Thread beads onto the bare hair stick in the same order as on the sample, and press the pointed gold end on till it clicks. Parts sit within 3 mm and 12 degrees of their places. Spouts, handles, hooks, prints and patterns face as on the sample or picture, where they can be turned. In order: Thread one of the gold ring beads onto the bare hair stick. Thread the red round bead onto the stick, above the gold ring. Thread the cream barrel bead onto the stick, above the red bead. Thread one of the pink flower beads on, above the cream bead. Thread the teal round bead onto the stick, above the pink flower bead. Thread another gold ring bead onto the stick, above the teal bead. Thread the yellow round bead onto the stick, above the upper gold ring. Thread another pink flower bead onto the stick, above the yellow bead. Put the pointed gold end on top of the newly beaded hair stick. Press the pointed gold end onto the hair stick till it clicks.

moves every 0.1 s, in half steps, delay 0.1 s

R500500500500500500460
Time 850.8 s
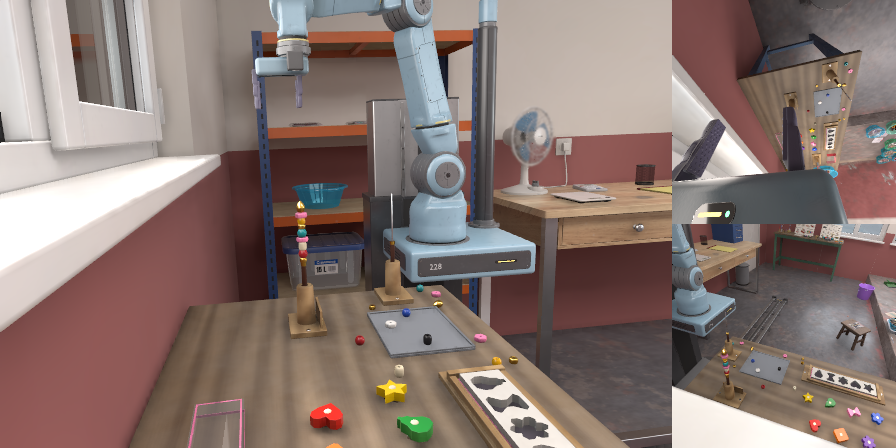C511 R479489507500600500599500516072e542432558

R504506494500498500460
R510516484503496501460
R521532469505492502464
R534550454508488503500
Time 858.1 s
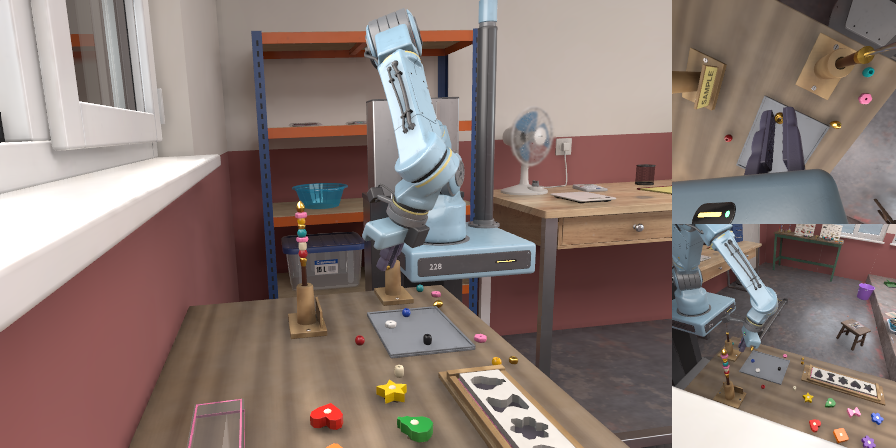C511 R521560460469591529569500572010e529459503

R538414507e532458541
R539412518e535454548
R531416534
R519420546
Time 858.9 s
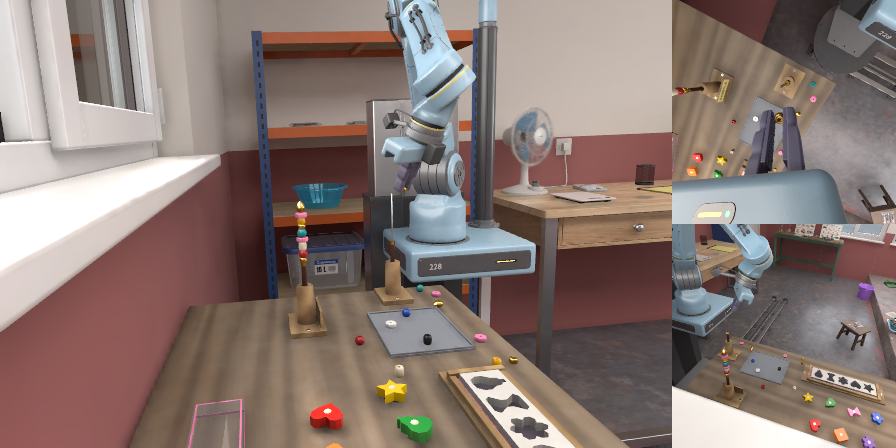C511 R529528475469591529568500574010e541439528

R487500515
R494502507
hold
R500500500
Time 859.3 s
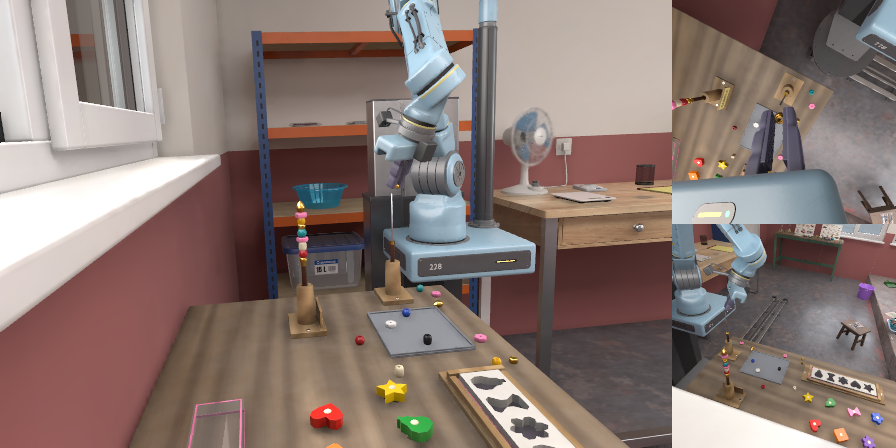C511 R526528478469591529568500574010e542438532

hold
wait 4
R493506508
R486510513
R489512509
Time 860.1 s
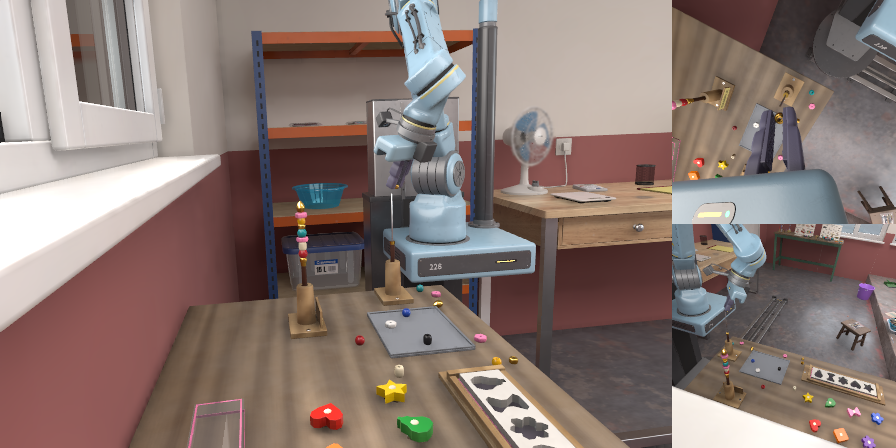C511 R526528479469590529568500574010e542438532

R495512504
R498512501
R498510501
R500506500
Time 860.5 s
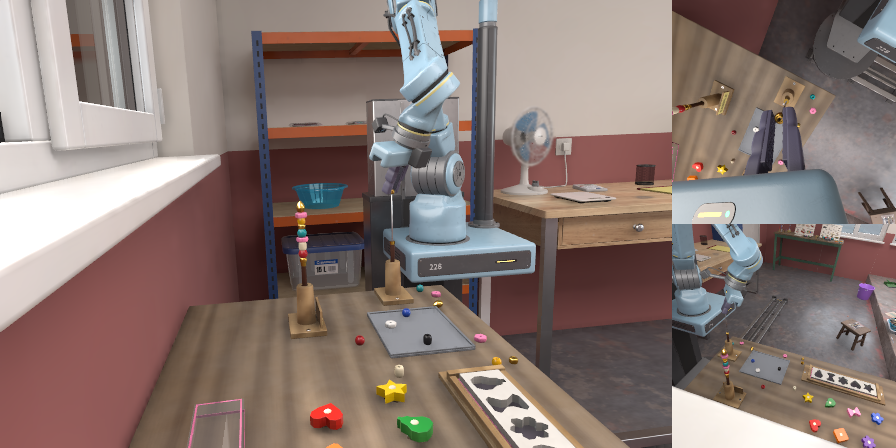C511 R524531480469590529568500573010e541438532

hold
hold
hold
R500516500
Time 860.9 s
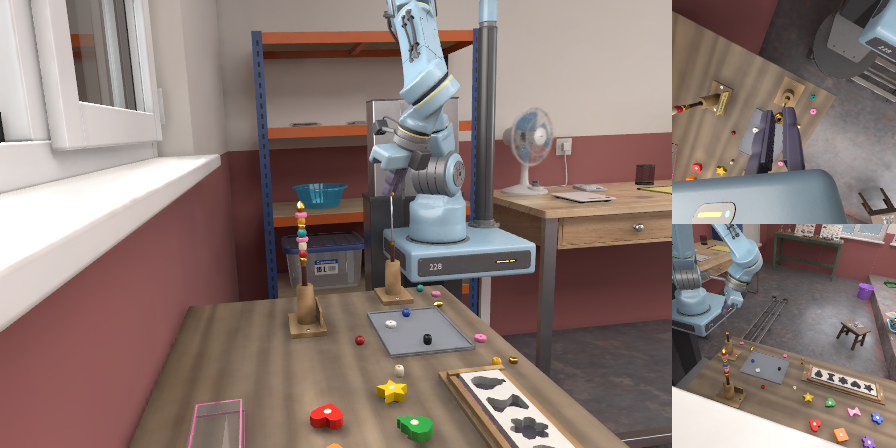C511 R524532480469590529568500574010e541438531

R500534500
R500550500
R502558499
R502562499e474524466
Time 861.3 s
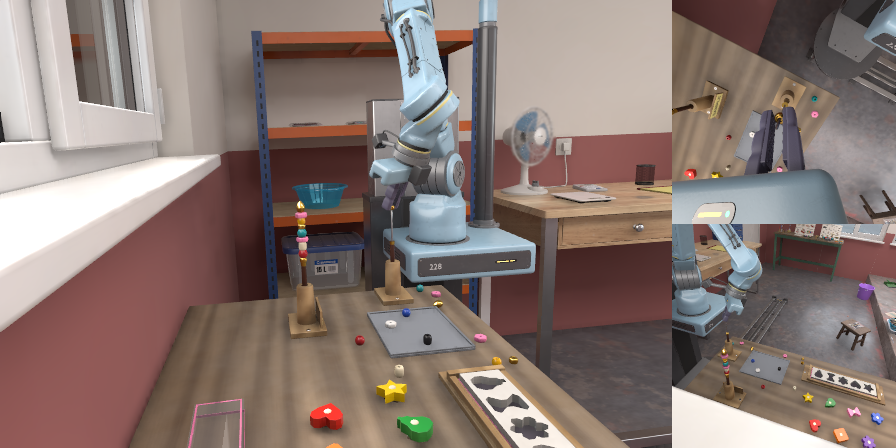C511 R524540480469590529568500573010e539440528

R502560499
R500550500
R500538500498500501514
R500520500
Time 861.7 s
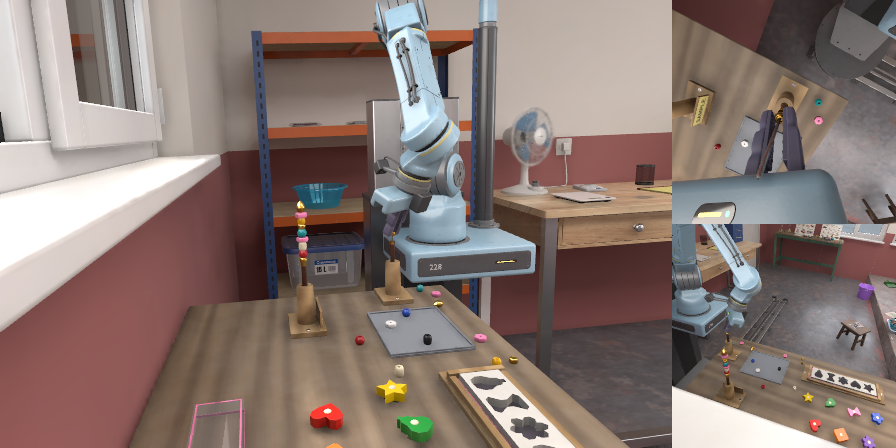C511 R525552480469590529568500573010e534445520

hold
hold
hold
hold
R512492492
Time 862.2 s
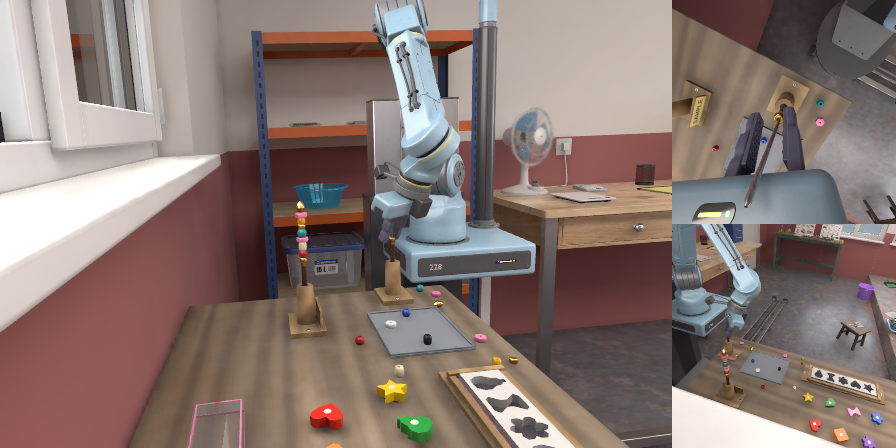C511 R525553480469591528568500573024e534446519

R526482484
R535474462500498500500
R535470440502496499500
R519480417502494499500
